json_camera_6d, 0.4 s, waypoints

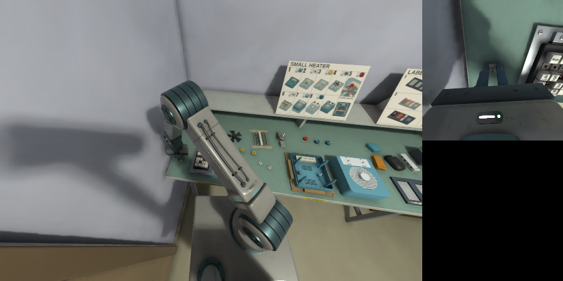R -183 109 856, 1 60 80, 100 -2 1, 17. Base. Camera 766, 0 -60 -80
{"arm": {"position": [-0.183, 0.109, 0.856], "rotation": [-0.026, -0.800, 0.599, 1.000, -0.024, 0.011], "gripper": 0.017}, "base": [0.000, 0.000, 0.000]}

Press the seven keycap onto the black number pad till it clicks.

{"arm": {"position": [-0.176, 0.078, 0.817], "rotation": [-0.223, -0.780, 0.585, 0.975, -0.180, 0.131], "gripper": 0.012}, "base": [0.000, 0.000, 0.000]}
